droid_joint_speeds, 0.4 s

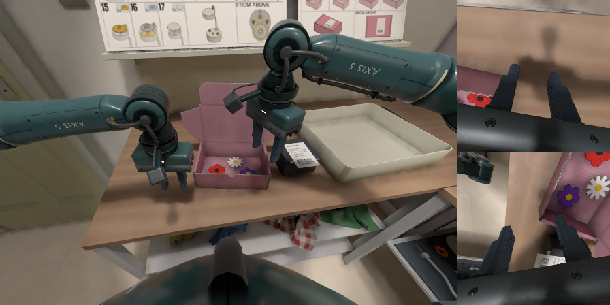R joints 100 31 -83 106 -79 99 -45, 407 -86 203, 0 0 -100, 84 54 0, 51. L joints 92 42 -88 121 -87 93 -101, 368 135 121, 0 2 -100, 1 100 2, 35. Torso joints 295. Base. Head 0 43. Camera 112 0 468, 73 0 -68, 0 -100 0

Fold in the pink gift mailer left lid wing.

[0.00, 0.00, 0.00, 0.00, 0.00, 0.00, 0.00, 0.54, 0.00, 0.00, 0.00, 0.00, 0.00, 0.00, 0.00, 0.67, 0.000, 0.023, 0.067, -0.138, 0.00, 0.00]
